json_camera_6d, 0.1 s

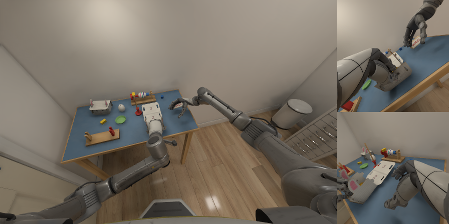R 43 -1 844, -61 76 22, -57 -61 55, 79, tips 11 3 134, 25 98 135, 6 98 135, -12 99 132. L -65 105 761, -8 29 95, 13 95 -28, 0, tips 18 -44 134, 25 -58 135, 6 -56 136, -12 -55 131. Base. Head -2 48. Camera 694, 0 -66 -75
{"right": {"position": [0.043, -0.001, 0.844], "rotation": [-0.554, -0.209, -0.806, -0.569, -0.612, 0.549], "gripper": 0.079, "thumb": [0.011, 0.003, 0.134], "index": [0.025, 0.098, 0.135], "middle": [0.006, 0.098, 0.135], "ring": [-0.012, 0.099, 0.132]}, "left": {"position": [-0.065, 0.105, 0.761], "rotation": [0.989, -0.099, 0.114, 0.128, 0.951, -0.280], "gripper": 0.000, "thumb": [0.018, -0.044, 0.134], "index": [0.025, -0.058, 0.135], "middle": [0.006, -0.056, 0.136], "ring": [-0.012, -0.055, 0.131]}, "base": [0.000, 0.000, 0.000], "head": [-0.040, 0.842]}

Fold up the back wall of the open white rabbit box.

{"right": {"position": [0.041, 0.006, 0.845], "rotation": [-0.527, -0.235, -0.817, -0.577, -0.607, 0.547], "gripper": 0.079, "thumb": [0.011, 0.004, 0.134], "index": [0.025, 0.098, 0.135], "middle": [0.006, 0.098, 0.135], "ring": [-0.012, 0.099, 0.132]}, "left": {"position": [-0.058, 0.113, 0.757], "rotation": [0.988, -0.091, 0.122, 0.106, 0.987, -0.121], "gripper": 0.000, "thumb": [0.019, -0.063, 0.126], "index": [0.023, -0.047, 0.131], "middle": [0.006, -0.049, 0.132], "ring": [-0.011, -0.054, 0.131]}, "base": [0.000, 0.000, 0.000], "head": [-0.040, 0.842]}
